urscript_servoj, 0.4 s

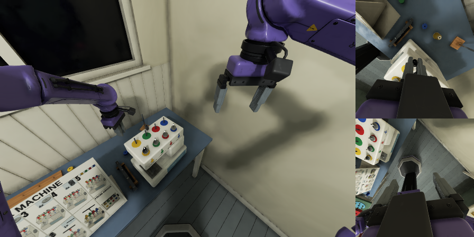R joints 152 41 69 98 7 -135 105, 389 -169 1267, 0 0 -100, 0 -100 0, 94. L joints 151 6 1 98 9 -63 101, 522 267 1015, 0 1 -100, 99 -16 0, 12. Torso joints 744. Base. Camera 133 -2 1465, 73 -2 -68, -3 -100 0
servoj([2.6499, 0.7187, 1.2026, 1.7090, 0.1308, -2.3476, 1.8303]) # right
rq_move(0) # right
servoj([2.6414, 0.1030, 0.0237, 1.7066, 0.1633, -1.0978, 1.7553]) # left
rq_move(222) # left
set_torso([0.744])
set_base([0.000, 0.000, 0.0000])

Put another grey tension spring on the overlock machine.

servoj([2.6489, 0.7200, 1.2032, 1.7105, 0.1290, -2.3460, 1.8297]) # right
servoj([2.6702, -0.0217, 0.2415, 1.7057, 0.1989, -1.1408, 1.7990]) # left
rq_move(255) # left
set_base([0.000, 0.000, -0.0003])
